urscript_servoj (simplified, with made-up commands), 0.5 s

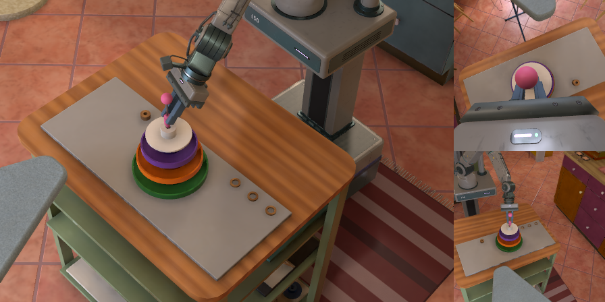R joints -36 34 -19 96 -19 25 51, 686 151 219, 52 -11 -85, -23 -97 -1, 16. Torso joints 528. Camera 1401 1137 1577, -43 -47 -77, -76 65 3
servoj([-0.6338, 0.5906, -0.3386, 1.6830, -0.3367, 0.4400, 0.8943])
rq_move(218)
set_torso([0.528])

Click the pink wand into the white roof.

servoj([-0.6397, 0.6090, -0.3501, 1.6980, -0.3372, 0.4085, 0.9035])
rq_move(255)
